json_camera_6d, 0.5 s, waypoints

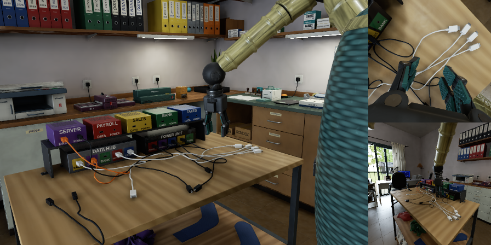R 133 32 1137, 9 94 34, 87 10 -49, 58. Base. Camera 398, -2 -97 -23
{"arm": {"position": [0.133, 0.032, 1.137], "rotation": [0.492, -0.338, 0.802, 0.866, 0.098, -0.490], "gripper": 0.058}, "base": [0.000, 0.000, 0.000]}

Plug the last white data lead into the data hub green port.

{"arm": {"position": [0.284, 0.049, 1.186], "rotation": [0.830, -0.290, 0.476, 0.534, 0.172, -0.828], "gripper": 0.058}, "base": [0.000, 0.000, 0.000]}
